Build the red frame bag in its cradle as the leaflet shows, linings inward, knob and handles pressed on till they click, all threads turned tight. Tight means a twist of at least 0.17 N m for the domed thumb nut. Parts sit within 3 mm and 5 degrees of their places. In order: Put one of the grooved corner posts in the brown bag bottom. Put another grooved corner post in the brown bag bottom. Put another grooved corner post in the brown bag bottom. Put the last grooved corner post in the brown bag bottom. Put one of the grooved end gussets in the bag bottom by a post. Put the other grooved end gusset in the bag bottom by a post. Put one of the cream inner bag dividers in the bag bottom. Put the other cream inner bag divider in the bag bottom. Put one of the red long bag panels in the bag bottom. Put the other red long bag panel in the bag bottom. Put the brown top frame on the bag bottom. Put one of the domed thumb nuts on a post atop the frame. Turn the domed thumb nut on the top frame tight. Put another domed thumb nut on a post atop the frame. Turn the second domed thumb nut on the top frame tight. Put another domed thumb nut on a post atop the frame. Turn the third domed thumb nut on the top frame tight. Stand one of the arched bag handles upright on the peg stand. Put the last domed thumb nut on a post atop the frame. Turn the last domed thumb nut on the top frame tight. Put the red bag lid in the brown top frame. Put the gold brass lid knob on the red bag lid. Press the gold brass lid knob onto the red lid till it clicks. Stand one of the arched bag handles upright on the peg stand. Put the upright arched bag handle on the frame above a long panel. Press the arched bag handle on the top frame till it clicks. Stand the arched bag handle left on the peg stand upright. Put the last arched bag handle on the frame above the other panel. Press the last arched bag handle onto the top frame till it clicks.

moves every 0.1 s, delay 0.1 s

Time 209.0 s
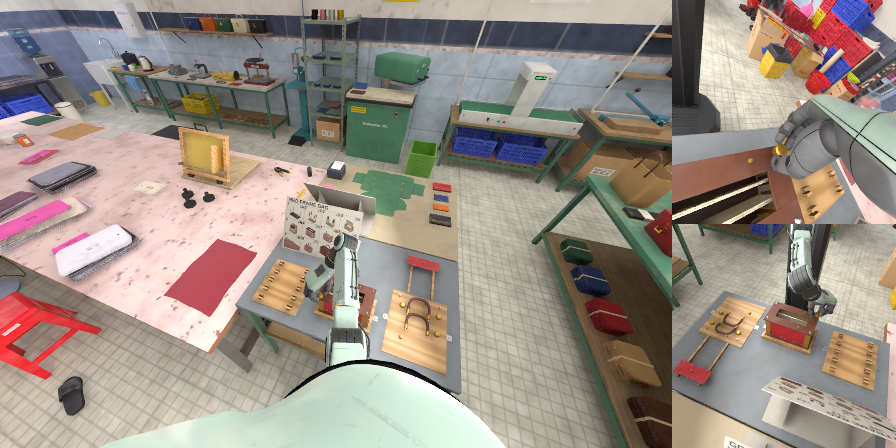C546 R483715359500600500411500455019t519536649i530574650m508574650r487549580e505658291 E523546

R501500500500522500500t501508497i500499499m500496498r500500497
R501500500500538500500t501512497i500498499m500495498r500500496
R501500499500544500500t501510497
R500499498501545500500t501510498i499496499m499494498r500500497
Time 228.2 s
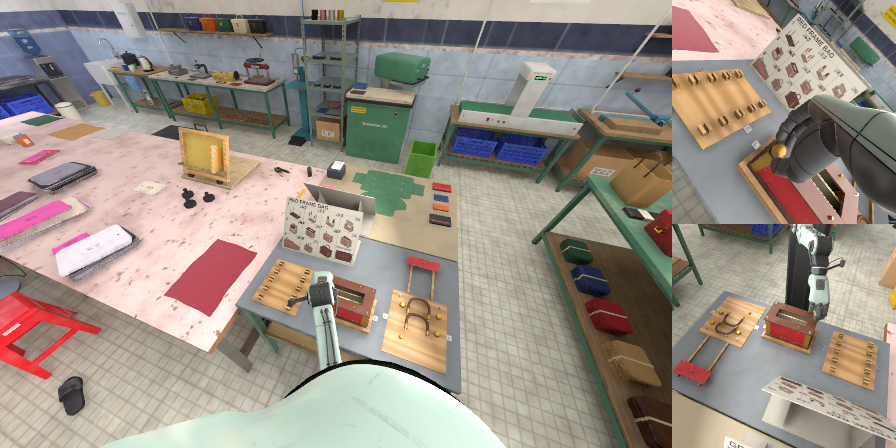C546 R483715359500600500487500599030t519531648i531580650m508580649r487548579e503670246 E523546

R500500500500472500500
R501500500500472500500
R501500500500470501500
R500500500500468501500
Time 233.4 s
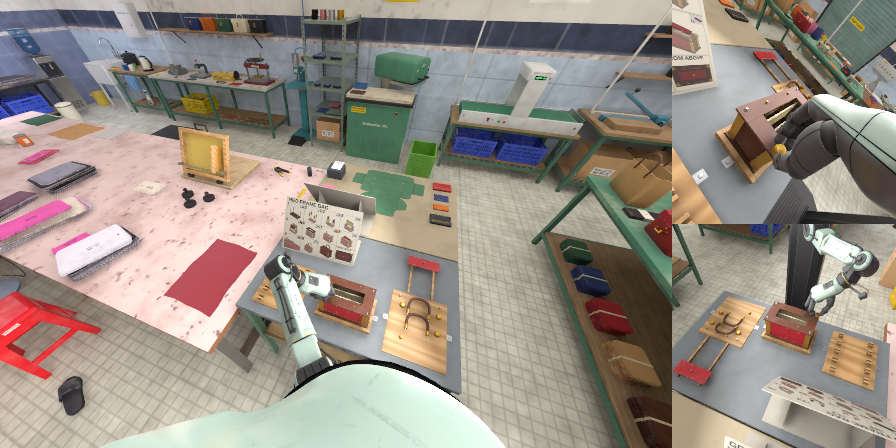C546 R483715359500600501600500500015t518539648i531573650m508573649r486552567e488663276 E523546

hold
Rt503507499i499497499m499497499
R500500500499499500500t501502500i500499500m500499500
R500499500500498500500t499500500i500501500m500501500
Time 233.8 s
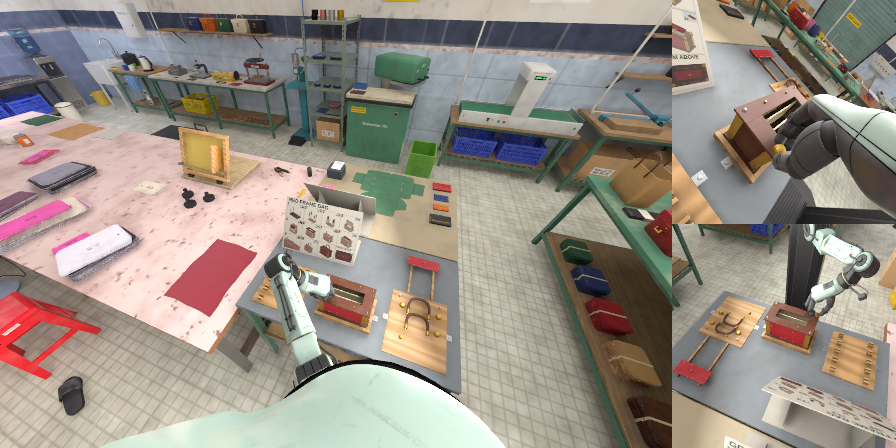C546 R483715359500600500600500500016t519538648i531573650m508573649r486552567e488663276 E523546

R501499500500496500500t499500500
R500500500500491500500t500499500i500501500m500501500
R500500500500477500500t500499499i500501500m500502500
R500500499500463500500t500497499i500503500m500504500
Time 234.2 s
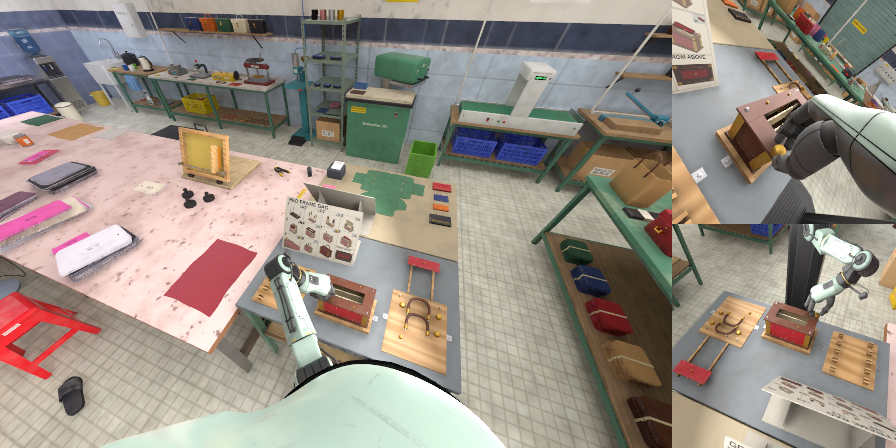C546 R483715359500600500599500512019t519536649i531575650m508574649r486552567e490665271 E523546

R500500498500458500500t500496499i500504500m500505500
R501500499501458500500t500497500i500504500r500500501
R501500500501460501500i500503500m500503500r500498505
R500500500501463501500t501499501i500502500r500499506
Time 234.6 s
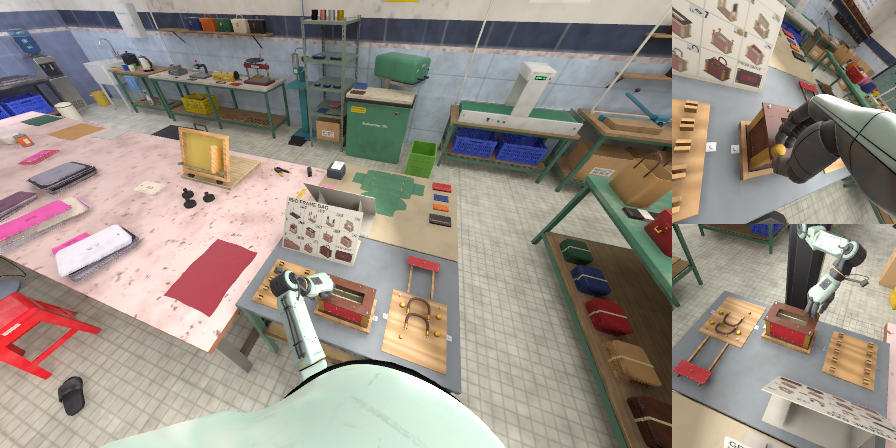C546 R483715359500600499573500568027t518533648i531579650m508579649r486552568e498669256 E523546

R500500500501466501500r500499506
R500501499501468500500r501499506
R500500499501469500500r501499505
R500500500501471501500r501498505
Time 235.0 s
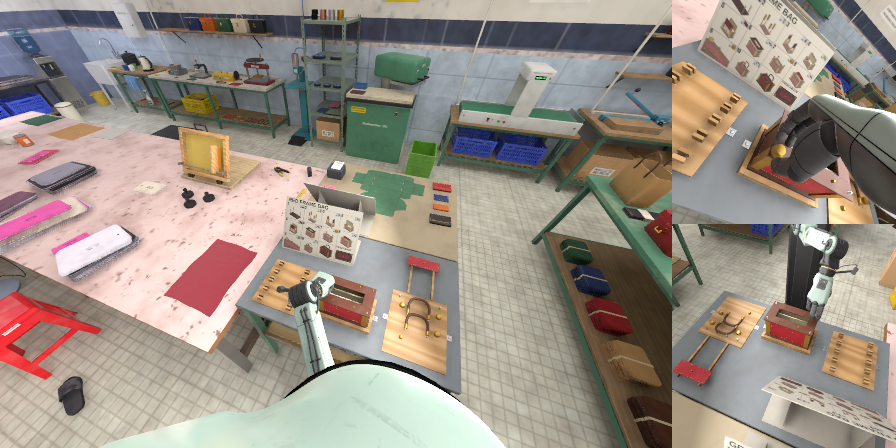C546 R483715358501600499530500595029t519532648i531580650m508580649r486550576e502670246 E523546

R501500500501472501500m500501501
R501500500500472501500r500499502
R500500500500472501500
R500500501500473501500
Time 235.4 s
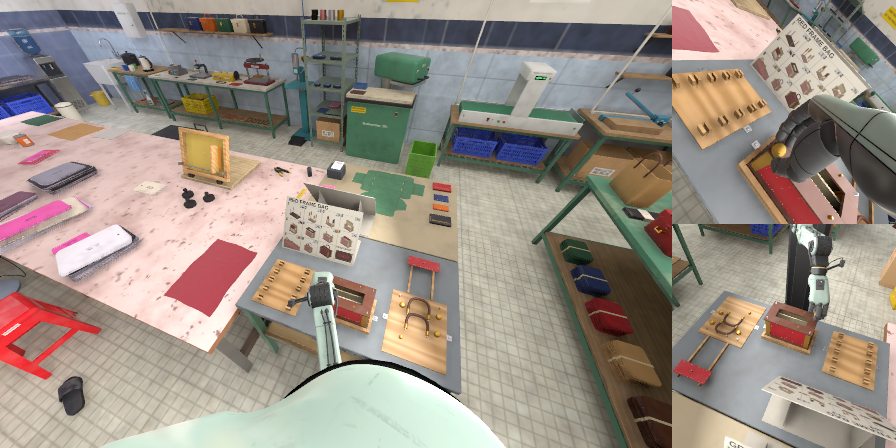C546 R483715359500600500487500599030t519532649i531580650m508581650r487548580e503670245 E523546

R501500500500473500500
R501500500500471500500
R500500500500469501500
R500500501499468501500
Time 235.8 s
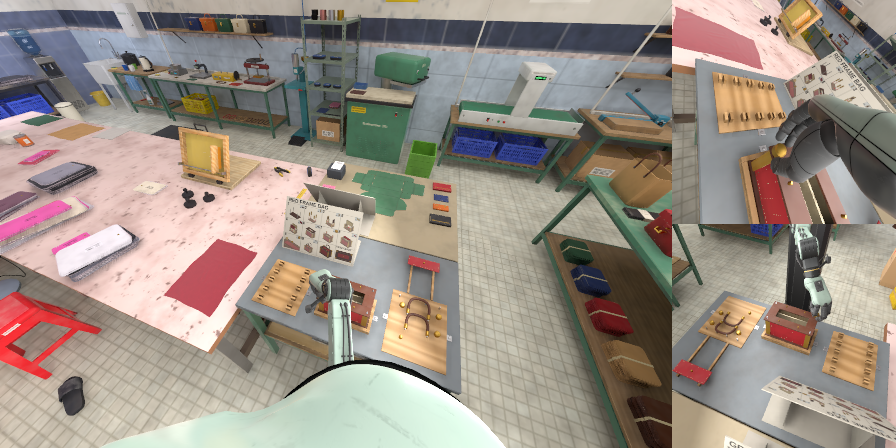C546 R483715358501600500446500584030t519532649i531580650m508581650r487548580e504670252 E523546

R500500501499467500500
R500500501499464500500
R501500500499461500500
R501500500499459500500
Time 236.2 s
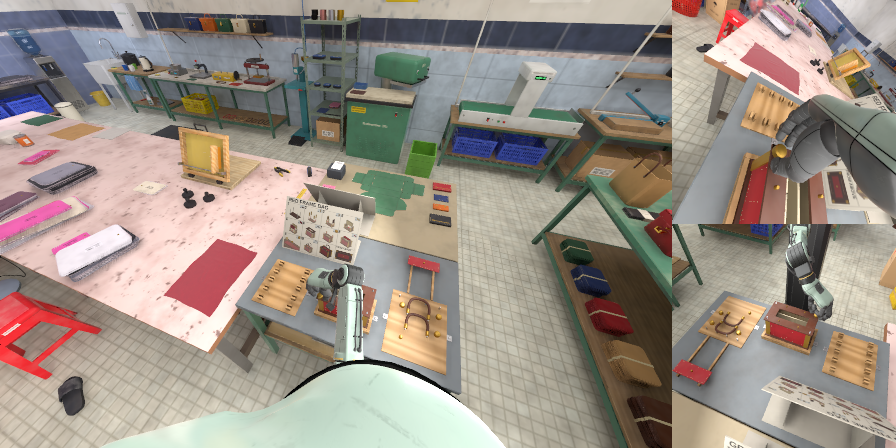C546 R483715359500600501410500544030t519532649i531580650m508581650r487548580e506667267 E523546

R500500501499457500500
R500499501499455500500
R500499501499455500500
R500500500499459500500
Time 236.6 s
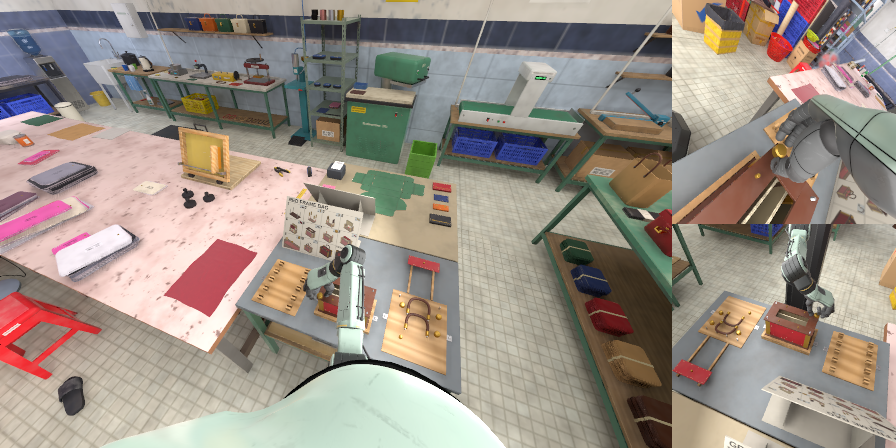C546 R483715359500600501402500480030t519532649i531580650m508581650r487548580e506660286 E523546

R499502500498476499500
R500503499
R500502499499499499500
hold
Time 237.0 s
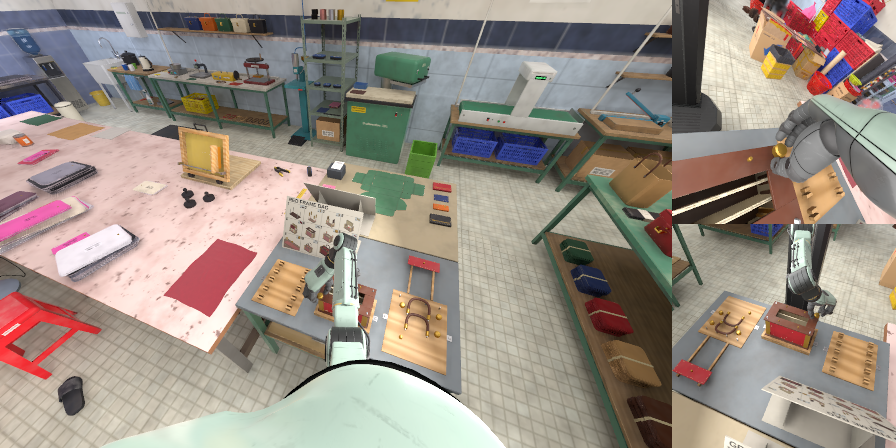C546 R483716359500600500413500451030t519532648i531580650m508581650r487548580e505657293 E523546

hold
R500500500500501500500t501501500i500498500m500497499
Rt501504500i500495500m500494500
R500499499500502500500
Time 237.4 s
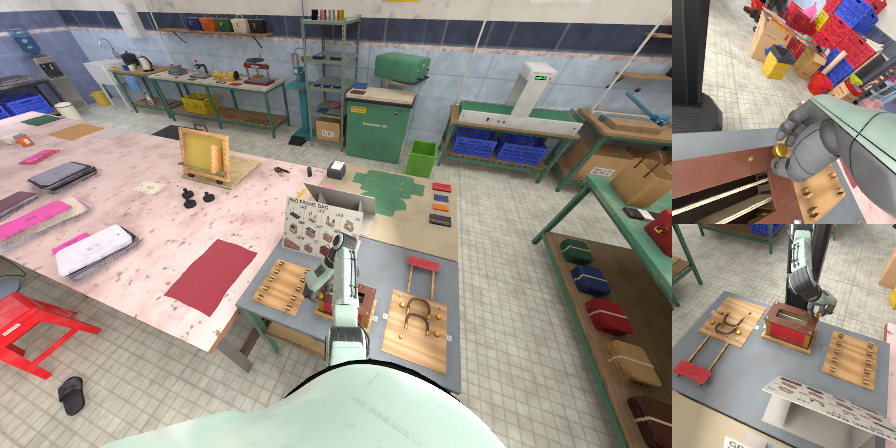C546 R483716359500600500412500452028t519532648i531579650m508580650r487548580e505657292 E523546

R500499499500503500500t500504500i500495500m500495500
R500500500500504500500t500504500i500495500m500495500
R500500500500508500500
R500500500500522500500t500503499i499498499m500498499
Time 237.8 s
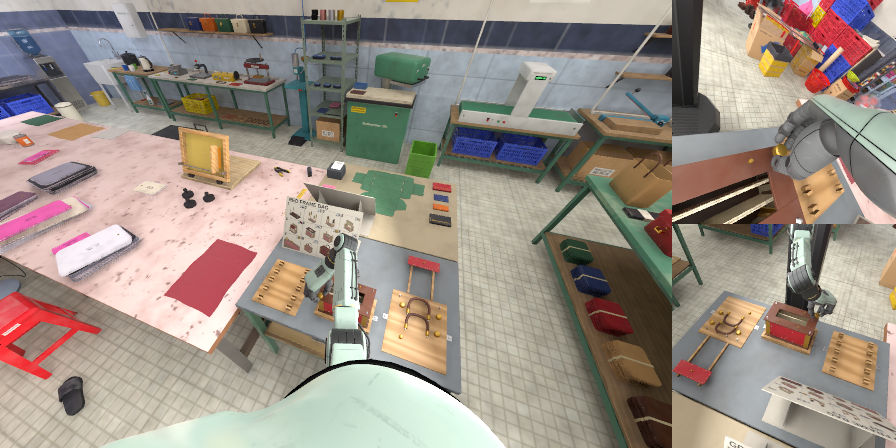C546 R483715359500600500410500457019t519536649i531573650m508574650r487548580e505658290 E523546

R501501500500537500500t501512497i498495498m499494497r500500497
R501500499500544500500t502521493i498491497m499490495r500500496
R500500499501545500500t503523492i498489496m499489495
R500500499501544501500r500500496
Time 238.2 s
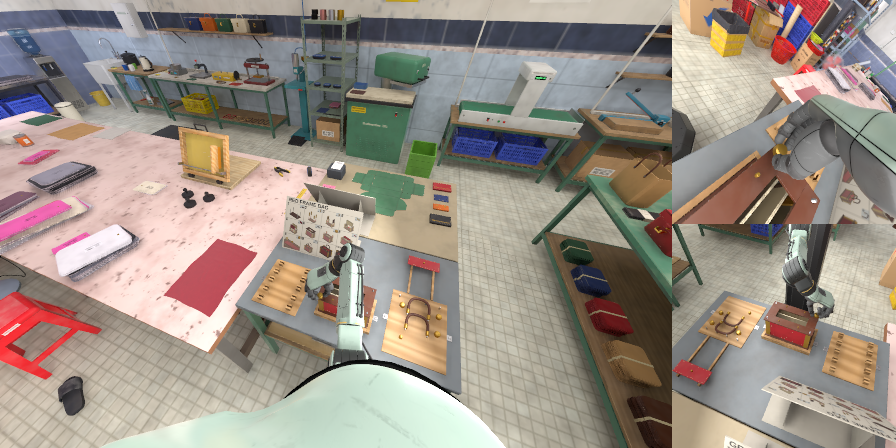C546 R483715359501600499401501511015t519539648i531573650m508573650r487548577e506665273 E523546

R500499500501541501500t503522493i498488496m500487495
R500499500501539500500r500500497
R500499500501536499500i498487496r500501497
R500500499501533500500
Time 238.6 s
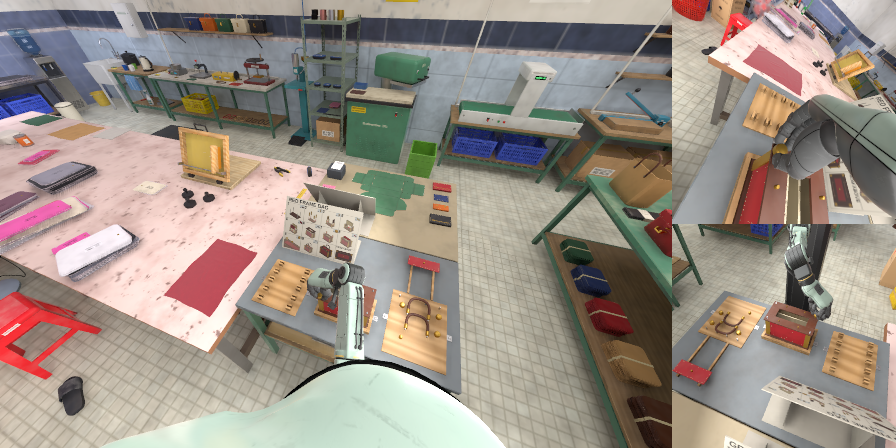C546 R483715359500600499425500567015t520539648i531573650m508573650r487548573e504669256 E523546

R500500500501531500500t501519494i498489497m499488495r500501497
R500500500501530499500t501518494i498490497m499490495r500501497
R500500499501529499500t501517495i498491497
R500499500501527500500t501516495m500491496r500501498
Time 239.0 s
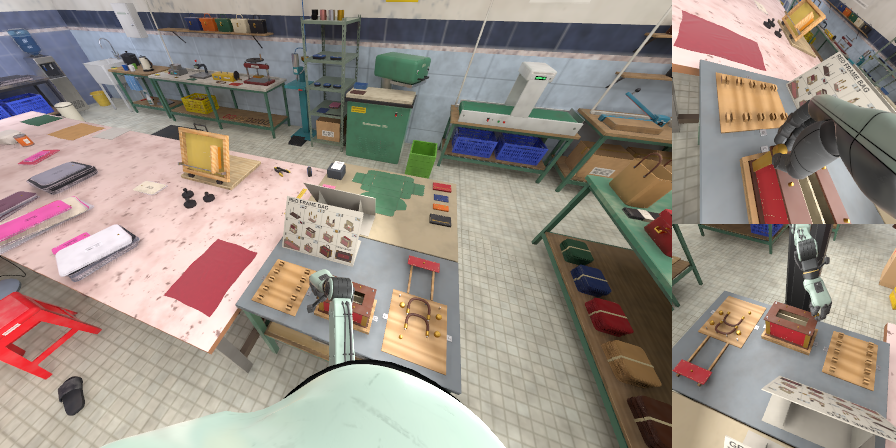C546 R483716359500600500464500593015t520539648i531572650m508573650r487550569e503670246 E523546

R500500500500527500500t501515495r499501498
R501500500500527500500i499492497
R501499500500527499500r500501499
R500499500500528499500t500516495
